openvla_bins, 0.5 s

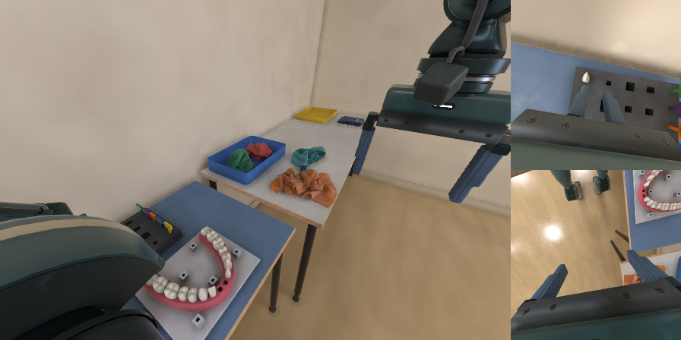R 219 11 276, 0 85 52, -82 -30 49, 110. L -593 239 616, -43 57 70, 58 -43 70, 27. Base. Camera 646, 0 -85 -52

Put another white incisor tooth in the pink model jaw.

128 128 128 128 128 128 255 98 127 129 131 118 128 62 128 128 128
